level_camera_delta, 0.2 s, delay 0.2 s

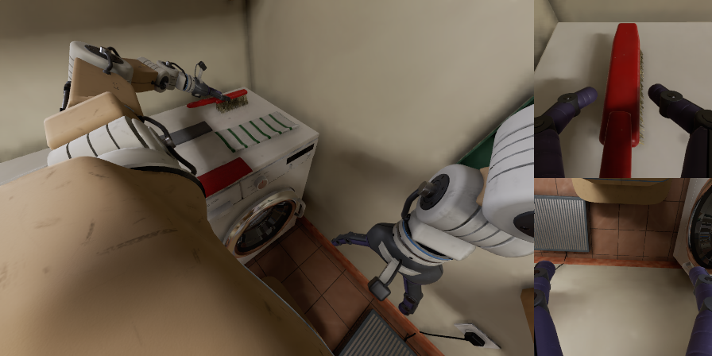R 195 380 86, 0 100 0, -61 0 79, 126, tips 0 -74 146, 0 74 147. L -193 361 777, 61 55 57, 68 1 -73, 49, tips 0 33 146, 0 -33 147. Camera 426, 0 76 65, 100 0 0

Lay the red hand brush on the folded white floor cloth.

R500500500500500500500 L500500500500500500469t500485497i500518496
